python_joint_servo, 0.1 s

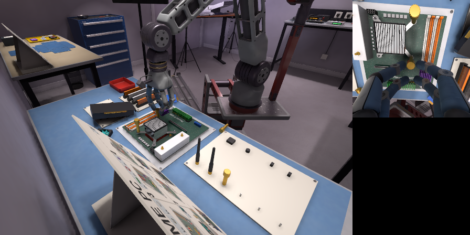R joints 58 19 104 0 56 72, 592 -434 78, 1 0 -100, -65 -76 -1, 19, tips 18 -18 147, 18 17 146, -18 12 145, -18 -12 145. Torso joints 260. Base. Camera 1159 -365 439, -81 -1 -59, -1 100 -1
arm.servo_j([1.012, 0.332, 1.822, 0.008, 0.984, 1.259])
arm.gripper.move(0.019)
arm.move_thumb(0.018, -0.018, 0.147)
arm.move_index(0.018, 0.017, 0.146)
arm.move_middle(-0.018, 0.012, 0.145)
arm.move_ring(-0.018, -0.012, 0.145)
torso.move(0.260)
base.move(0.000, 0.000, 0.000)

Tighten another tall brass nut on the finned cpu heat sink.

arm.servo_j([1.027, 0.340, 1.810, 0.012, 0.984, 0.754])
arm.move_index(0.018, 0.018, 0.146)
arm.move_middle(-0.018, 0.017, 0.146)
arm.move_ring(-0.018, -0.017, 0.147)
